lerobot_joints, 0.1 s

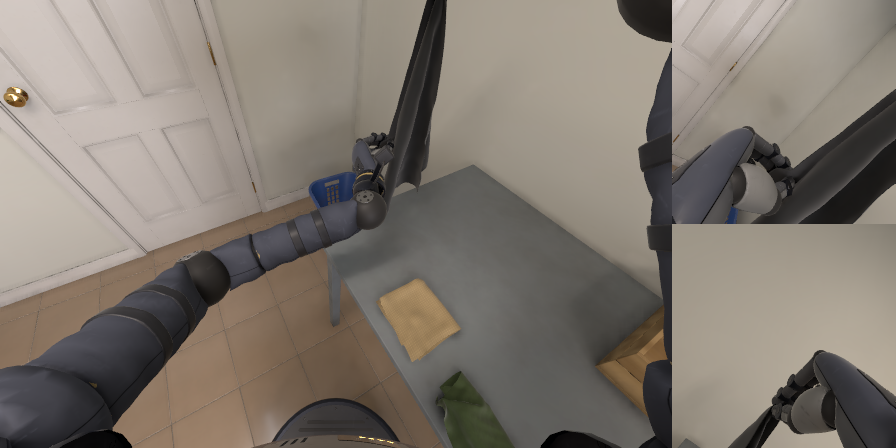R joints 128 2 -115 57 55 -104 88, 680 -159 617, 37 -54 -75, 43 -62 66, 0, tips 14 40 125, 20 50 126, 4 49 126, -13 47 122, -28 49 109. L joints 54 3 -70 83 -33 -62 159, 673 -123 313, 71 -70 -11, -71 -70 -12, 0, tips 15 -44 122, 21 -55 125, 4 -55 124, -13 -51 122, -28 -53 109. Torso joints 758. Base. Head 0 50. Camera 128 0 665, 64 0 -77, 0 -100 0
{"right_j1.pos": 128.4, "right_j2.pos": 1.9, "right_j3.pos": -114.6, "right_j4.pos": 56.8, "right_j5.pos": 54.9, "right_j6.pos": -104.3, "right_j7.pos": 88.3, "right_grip.pos": 0, "right_thumb_x.pos": 14.2, "right_thumb_y.pos": 40.4, "right_thumb_z.pos": 124.9, "right_index_x.pos": 20.2, "right_index_y.pos": 50.2, "right_index_z.pos": 125.5, "right_middle_x.pos": 4.3, "right_middle_y.pos": 49.0, "right_middle_z.pos": 125.8, "right_ring_x.pos": -12.8, "right_ring_y.pos": 47.0, "right_ring_z.pos": 121.9, "right_little_x.pos": -27.6, "right_little_y.pos": 48.9, "right_little_z.pos": 109.4, "left_j1.pos": 53.6, "left_j2.pos": 3.4, "left_j3.pos": -70.1, "left_j4.pos": 83.2, "left_j5.pos": -33.0, "left_j6.pos": -62.2, "left_j7.pos": 159.4, "left_grip.pos": 0, "left_thumb_x.pos": 15.5, "left_thumb_y.pos": -43.7, "left_thumb_z.pos": 121.7, "left_index_x.pos": 21.4, "left_index_y.pos": -55.2, "left_index_z.pos": 125.1, "left_middle_x.pos": 3.7, "left_middle_y.pos": -54.9, "left_middle_z.pos": 124.0, "left_ring_x.pos": -12.8, "left_ring_y.pos": -51.3, "left_ring_z.pos": 121.7, "left_little_x.pos": -28.0, "left_little_y.pos": -53.3, "left_little_z.pos": 109.4, "t1.pos": 757.6, "forward.pos": 0.0, "left.pos": 0.0, "turn_left.pos": 0.0, "pan.pos": 0.1, "tilt.pos": 50.0}

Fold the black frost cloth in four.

{"right_j1.pos": 128.1, "right_j2.pos": 2.1, "right_j3.pos": -114.8, "right_j4.pos": 57.6, "right_j5.pos": 54.9, "right_j6.pos": -104.4, "right_j7.pos": 89.2, "right_grip.pos": 0, "right_thumb_x.pos": 17.0, "right_thumb_y.pos": 59.3, "right_thumb_z.pos": 117.5, "right_index_x.pos": 19.6, "right_index_y.pos": 39.0, "right_index_z.pos": 121.0, "right_middle_x.pos": 4.7, "right_middle_y.pos": 43.8, "right_middle_z.pos": 123.0, "right_ring_x.pos": -12.8, "right_ring_y.pos": 46.9, "right_ring_z.pos": 121.9, "right_little_x.pos": -27.5, "right_little_y.pos": 49.6, "right_little_z.pos": 109.3, "left_j1.pos": 53.2, "left_j2.pos": 3.4, "left_j3.pos": -70.4, "left_j4.pos": 82.6, "left_j5.pos": -33.7, "left_j6.pos": -61.8, "left_j7.pos": 160.1, "left_grip.pos": 0, "left_thumb_x.pos": 17.1, "left_thumb_y.pos": -53.4, "left_thumb_z.pos": 117.8, "left_index_x.pos": 20.3, "left_index_y.pos": -48.3, "left_index_z.pos": 122.1, "left_middle_x.pos": 3.9, "left_middle_y.pos": -52.7, "left_middle_z.pos": 123.0, "left_ring_x.pos": -12.8, "left_ring_y.pos": -51.2, "left_ring_z.pos": 121.7, "left_little_x.pos": -27.9, "left_little_y.pos": -53.2, "left_little_z.pos": 109.4, "t1.pos": 782.8, "forward.pos": 0.1, "left.pos": 0.0, "turn_left.pos": 0.0, "pan.pos": 0.1, "tilt.pos": 50.0}
